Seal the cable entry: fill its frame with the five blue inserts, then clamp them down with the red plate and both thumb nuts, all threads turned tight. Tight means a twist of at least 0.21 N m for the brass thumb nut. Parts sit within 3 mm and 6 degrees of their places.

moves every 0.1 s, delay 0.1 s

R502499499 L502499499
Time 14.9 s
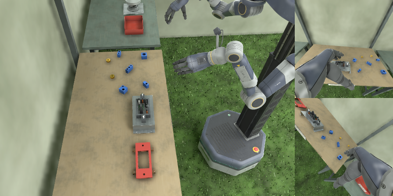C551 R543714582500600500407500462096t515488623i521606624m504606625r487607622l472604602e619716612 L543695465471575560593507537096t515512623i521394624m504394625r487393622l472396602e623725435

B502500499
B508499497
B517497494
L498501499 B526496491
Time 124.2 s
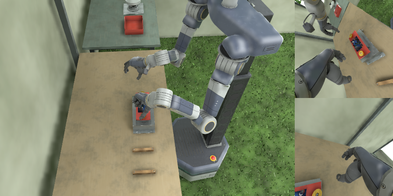C551 R474738493470595509420470552059t515510624i524584625m507584625r490540566l479539559e541744530 L487731420450585484519493402060t516490625i524416626m506415625r490460564l478460558e564740411

R464478545501510525500 L497485483494500517500l500500501
R466480542500508524500 L498492492497499509500
R470483537500507521500
R478487528499505516500 L501500501500500500500
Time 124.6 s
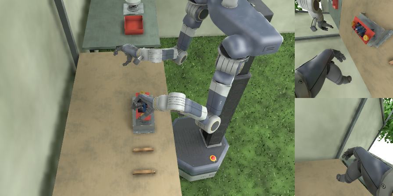C551 R457727513439578518445443561059t515510624i524584625m507584625r490540566l479539559e545747539 L484723411428566477522490403060t516490625i524416626m506415625r490460566l478461560e569742413

R486492518499503511500
R494496509500502506500
hold
hold
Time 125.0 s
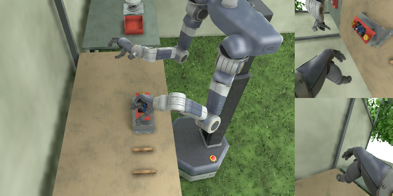C551 R450723522428566521459435564059t515510624i524584625m507584625r490540566l479539559e547748541 L484723411428566477522490403060t516490625i524416626m506415625r490460566l478461560e569742413

hold
hold
hold
hold
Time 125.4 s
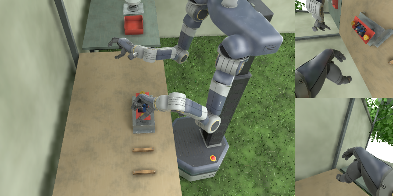C551 R450723521428566521459435564059t515510624i524584625m507584625r490540566l479539559e547748541 L484723411428566477522490403060t516490625i524416626m506415625r490460566l478461560e569742413

hold
hold
hold
hold
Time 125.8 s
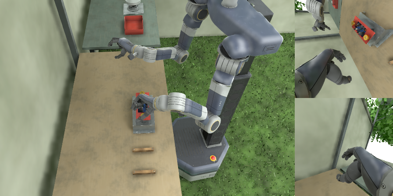C551 R450723521428566521459435564059t515510624i524584625m507584625r490540566l479539559e547748541 L484723411428566477522490403060t516490625i524416626m506415625r490460566l478461560e569742413

done
